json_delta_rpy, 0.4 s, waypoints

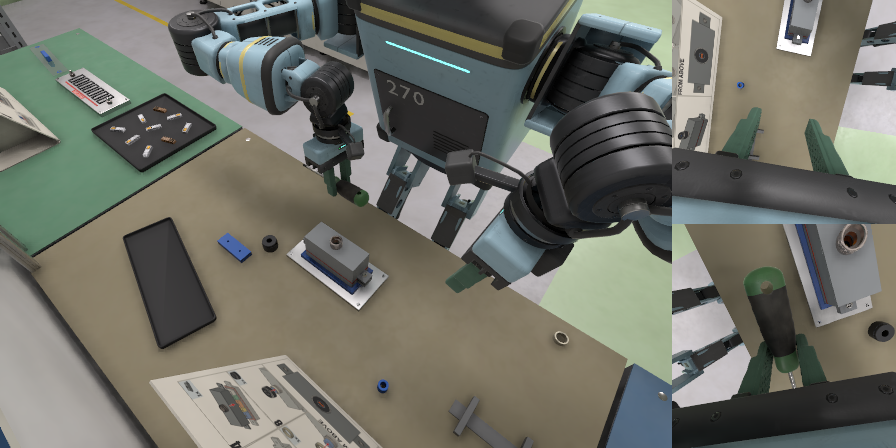R 326 -54 967, 2 13 -99, 99 -14 0, 28. L 448 260 1127, -2 -25 -97, -100 4 1, 52. Base. Camera 731 288 1504, -47 -41 -78, -65 76 -1

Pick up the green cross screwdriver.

{"right": {"position": {"x": 73.3, "y": 30.6, "z": 97.0}, "rotation": {"roll": 23.3, "pitch": -3.3, "yaw": 1.7}, "grip": 0.00}, "left": {"position": {"x": -3.6, "y": -118.3, "z": 62.5}, "rotation": {"roll": -22.6, "pitch": 0.5, "yaw": -2.5}}, "base": {"forward": 0.2, "left": 0.0, "turn_left": 0.0}}
